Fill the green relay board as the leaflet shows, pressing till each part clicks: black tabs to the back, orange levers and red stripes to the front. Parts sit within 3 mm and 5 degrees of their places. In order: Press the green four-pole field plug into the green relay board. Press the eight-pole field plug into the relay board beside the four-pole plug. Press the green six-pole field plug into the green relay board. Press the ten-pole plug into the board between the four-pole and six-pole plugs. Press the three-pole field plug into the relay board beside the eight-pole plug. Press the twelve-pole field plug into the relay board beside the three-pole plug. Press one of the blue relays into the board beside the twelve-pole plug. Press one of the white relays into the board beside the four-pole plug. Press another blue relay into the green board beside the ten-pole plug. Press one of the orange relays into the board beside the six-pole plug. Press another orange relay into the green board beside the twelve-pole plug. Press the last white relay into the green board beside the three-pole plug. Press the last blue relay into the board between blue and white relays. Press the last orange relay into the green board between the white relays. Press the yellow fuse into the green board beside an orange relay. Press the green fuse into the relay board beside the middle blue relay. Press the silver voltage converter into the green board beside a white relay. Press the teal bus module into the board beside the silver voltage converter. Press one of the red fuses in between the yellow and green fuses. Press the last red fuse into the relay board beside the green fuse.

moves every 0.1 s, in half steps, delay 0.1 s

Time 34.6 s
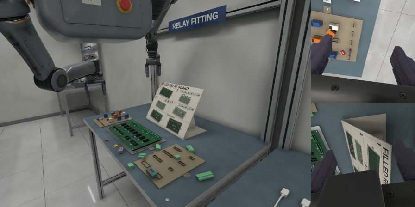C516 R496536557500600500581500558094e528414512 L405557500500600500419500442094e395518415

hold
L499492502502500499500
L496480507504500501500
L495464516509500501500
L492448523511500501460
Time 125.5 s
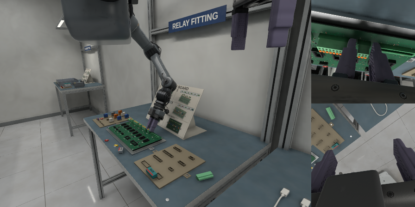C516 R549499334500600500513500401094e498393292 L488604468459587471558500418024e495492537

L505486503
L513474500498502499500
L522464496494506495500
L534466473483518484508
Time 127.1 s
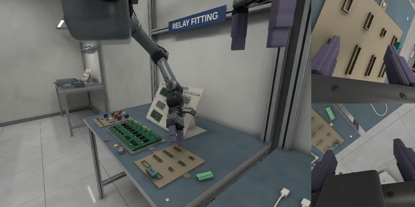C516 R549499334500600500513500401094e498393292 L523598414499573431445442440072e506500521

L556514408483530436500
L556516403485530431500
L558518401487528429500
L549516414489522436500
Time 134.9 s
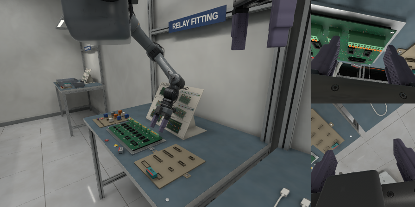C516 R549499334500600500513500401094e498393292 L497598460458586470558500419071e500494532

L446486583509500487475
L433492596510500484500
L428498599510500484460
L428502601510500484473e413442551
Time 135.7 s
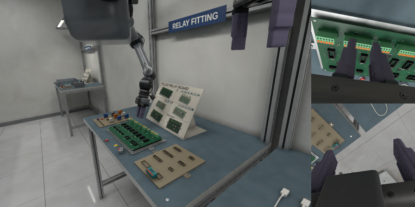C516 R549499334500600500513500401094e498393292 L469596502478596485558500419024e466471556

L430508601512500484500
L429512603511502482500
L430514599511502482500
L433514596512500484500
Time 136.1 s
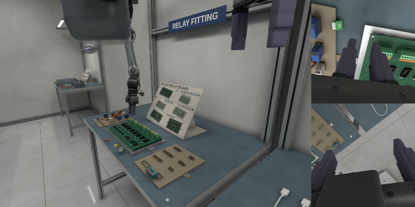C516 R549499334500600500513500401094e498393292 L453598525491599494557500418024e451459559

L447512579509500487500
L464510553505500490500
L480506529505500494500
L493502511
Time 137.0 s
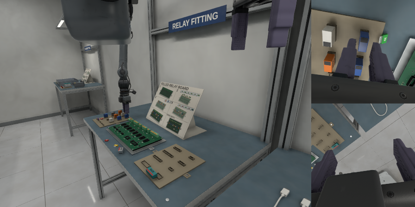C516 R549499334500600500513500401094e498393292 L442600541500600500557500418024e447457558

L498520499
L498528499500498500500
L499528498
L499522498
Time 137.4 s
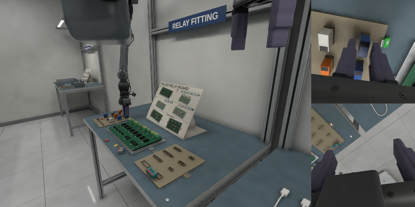C516 R549499334500600500513500401094e498393292 L441606541500600500558500418024e449461558

L500516500
L500510500500500500476
L500504500
hold
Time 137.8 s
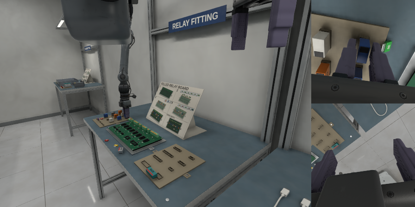C516 R549499334500600500513500401094e498393292 L441609540500600500558500418024e450465557

hold
hold
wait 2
L500492500
L503480495
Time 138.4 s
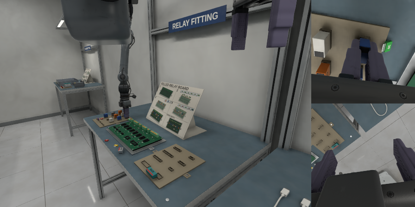C516 R549499334500600500513500401094e498393292 L441609540500600500558500418014e450465557

L510468478
L518462457
L531464430
L539468409
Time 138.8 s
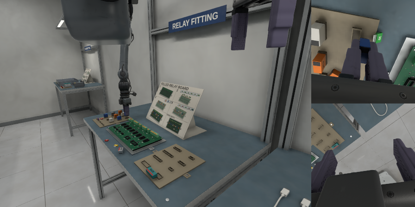C516 R549499334500600500513500401094e498393292 L443602535500600500558500418014e448460558

L544472397
L545480392
L544488390e532546495
L546492390e545558490
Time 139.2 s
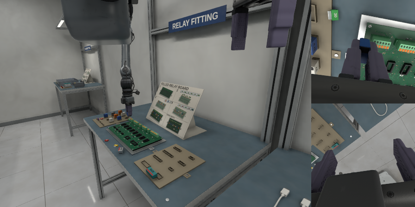C516 R549499334500600500513500401094e498393292 L452596514500600500558500418014e450462558

L547494392
L545496392
L544498390
L547500392
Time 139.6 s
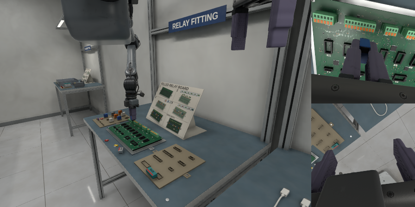C516 R549499334500600500513500401094e498393292 L463594489500600500558500418014e461477554

L547508392
L543516395
L539522402e552592417
L533524417e541576421
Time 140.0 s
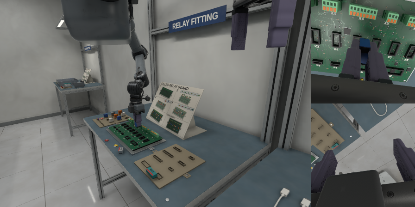C516 R549499334500600500513500401094e498393292 L473596465500600500558499418014e474497542

L523522445
L510516472
L503508491
hold
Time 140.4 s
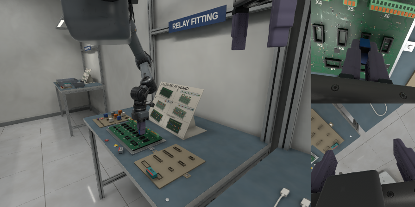C516 R549499334500600500513500401094e498393292 L478601452500600500558500418014e480509529

hold
hold
L500504500
L500508500
L500512500
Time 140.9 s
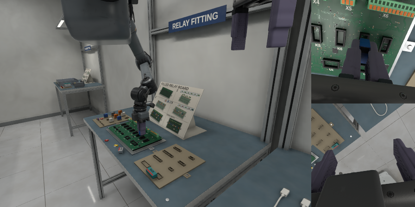C516 R549499334500600500513500401094e498393292 L478601452500600500558500418014e480509529

L500514500498500501500
L500516500
L501518502
L501518502
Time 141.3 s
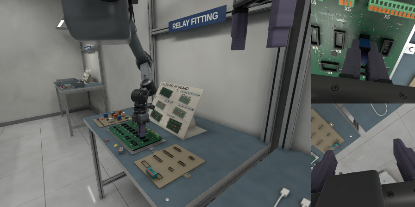C516 R549499334500600500513500401094e498393292 L478604452500600499558499419014e481509529

L500516500
L500514500501500502500
L500512500
L500506500
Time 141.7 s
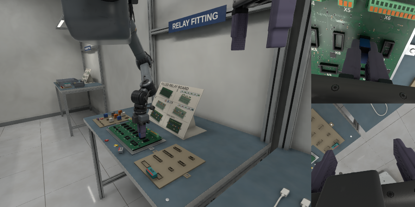C516 R549499334500600500513500401094e498393292 L478605452500600499558500418014e481509528

L500500500
L501498502
hold
hold
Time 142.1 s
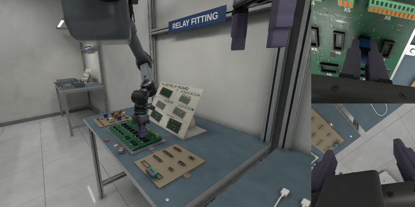C516 R549499334500600500513500401094e498393292 L478605452499600499558500419014e481509528

L500498500500500500510
hold
hold
hold
hold
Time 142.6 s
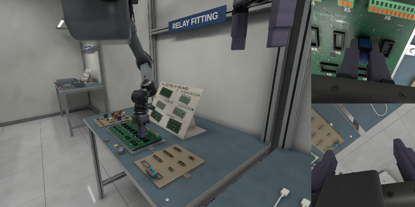C516 R549499334500600500513500401094e498393292 L478605452499600499558500419024e481509528

hold
hold
L500492500
L501480502
L499462502
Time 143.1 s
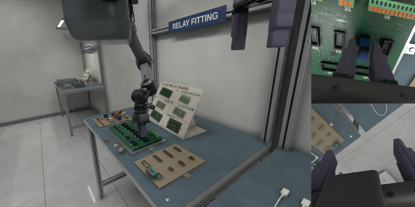C516 R549499334500600500513500401094e498393292 L478603452499600499558500419024e481509529

L495452510
L485456534
L472468561
L460482588
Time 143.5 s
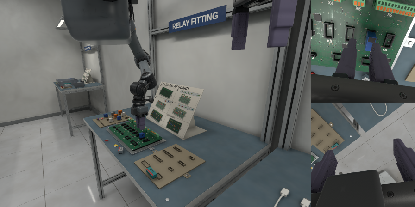C516 R549499334500600500513500401094e498393292 L476594457499600499558500418024e478506533

L450492605
L449498616
L450502618
L451506615499500498500
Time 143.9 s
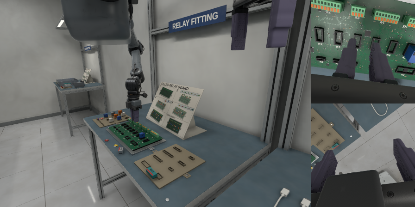C516 R549499334500600500513500401094e498393292 L465592480499600499558500419024e466485550

L449508616
L448510616
L448508616
L448510616502498499500
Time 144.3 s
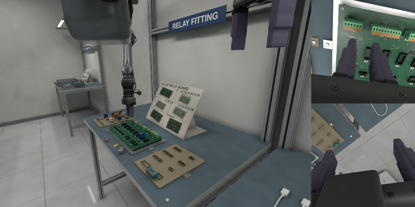C516 R549499334500600500513500401094e498393292 L454594506499600499558500419024e453466557

L448512616
L449514614
L449514614
L452516609
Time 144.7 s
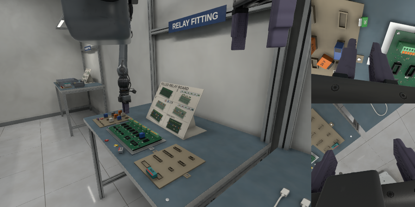C516 R549499334500600500513500401094e498393292 L442597532500600500559500419024e447456558

L455518599
L466516575
L479510546
L490504522
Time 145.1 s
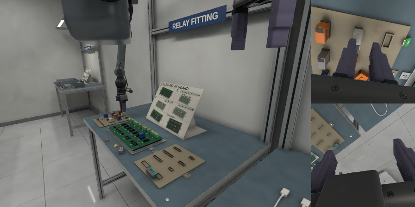C516 R549499334500600500513500401094e498393292 L434600551500600500559500419024e446456558

hold
hold
hold
L500506500
L500512500
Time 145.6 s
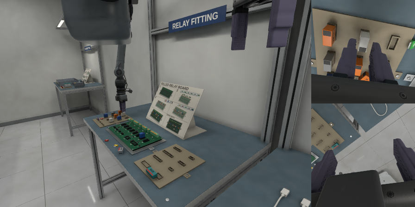C516 R549499334500600500513500401094e498393292 L433601553499600500559500419024e446456558

L499520498499502498500
L499526496
L499528498
L502524499
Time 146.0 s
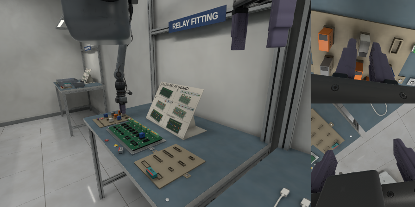C516 R549499334500600500513500401094e498393292 L433605553500600500558500419024e447461558

L500516500e514518498
L498508501500500500476e510512499
L502504501
hold
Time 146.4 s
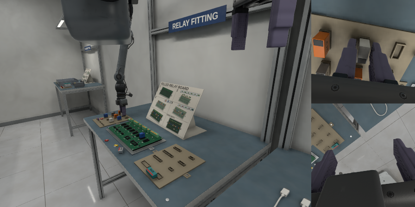C516 R549499334500600500513500401094e498393292 L433609553500600500558499419024e449465557

hold
hold
hold
hold
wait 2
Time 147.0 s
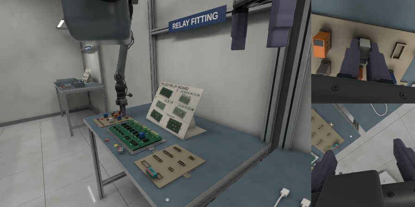C516 R549499334500600500513500401094e498393292 L433609553500600500558500419015e449465557

hold
L500498500
L499490498
L503480495500494500500
L507470481500478500500
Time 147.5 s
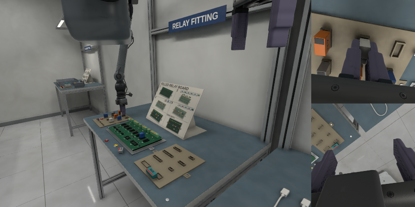C516 R549499334500600500513500401094e498393292 L433607552500600500559500419014e449464558

L514462464500458500500
L520464444500434500500
L527470429500414500500
L528476420500408500500
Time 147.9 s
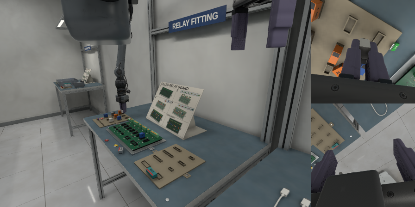C516 R549499334500600500513500401094e498393292 L436599543500600500586500449014e446457558

L530480420500406500500
L529486418498404501500
L531492417498404501500
L530496420500406500500
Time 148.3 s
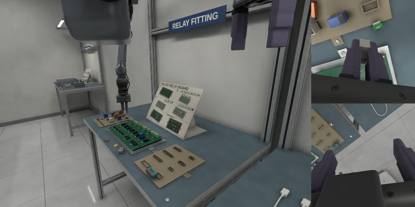C516 R549499334500600500513500401094e498393292 L443595525500600500598500519014e446456558

L530496420500406500500
L530496420500404500500
L530498420500404500500
L530500420500404500500e529550491
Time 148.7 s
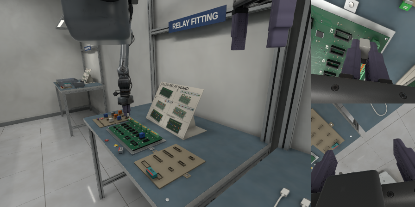C516 R549499334500600500513500401094e498393292 L450594507500600500560500580014e450463558

L527502418498404501500
L530510420500404500500
L528516420500406500500
L527520425500414500500
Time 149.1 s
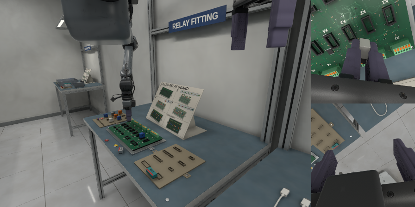C516 R549499334500600500513500401094e498393292 L456596489500600500491500600014e456476555

L523522437500424500500
L516520457500446500500
L508516477498470501500e510524486
L503508491498488501500
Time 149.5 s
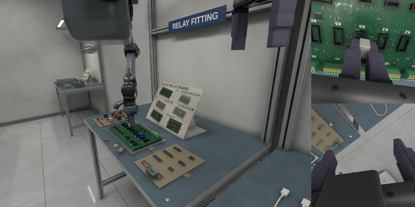C516 R549499334500600500513500401094e498393292 L461600477500600500445500583014e459489549

hold
hold
L500504500
L500508500
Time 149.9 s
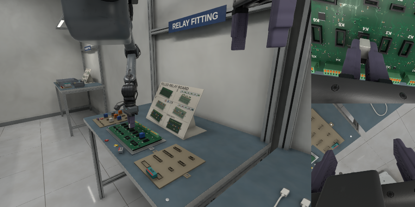C516 R549499334500600500513500401094e498393292 L461601476500600500442500582014e460491548

L500512500
L500514500
L500516500
L500516500
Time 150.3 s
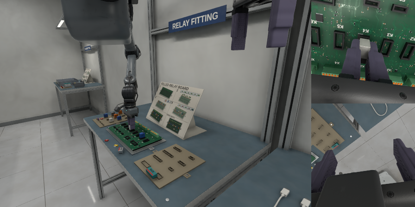C516 R549499334500600500513500401094e498393292 L461604476500600500442500582014e460492547

L500518500
L500518500502498499500
L500514500
L500512500500500500500
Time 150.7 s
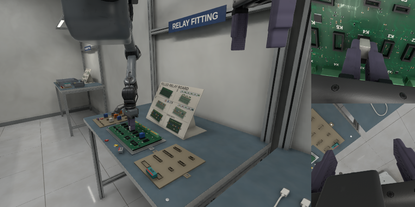C516 R549499334500600500513500401094e498393292 L461605476500600500442500582014e460493546

L500506500
L500500500
L500498500
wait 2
L500498500500500500510
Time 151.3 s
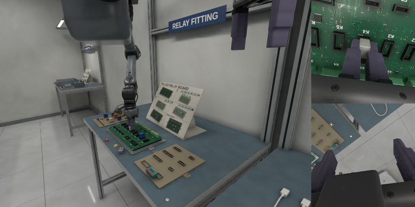C516 R549499334500600500513500401094e498393292 L461605476500600500442500582014e460493547

hold
hold
hold
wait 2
L500496500
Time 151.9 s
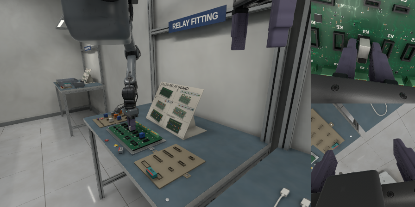C516 R549499334500600500513500401094e498393292 L461605476500600500442500582024e460493547

L500486500
L500472500
L499456504
L488452516
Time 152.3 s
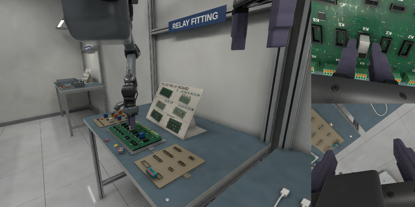C516 R549499334500600500513500401094e498393292 L461600476500600500442500582024e459491548

L469460537
L447474558
L430488578
L423498590
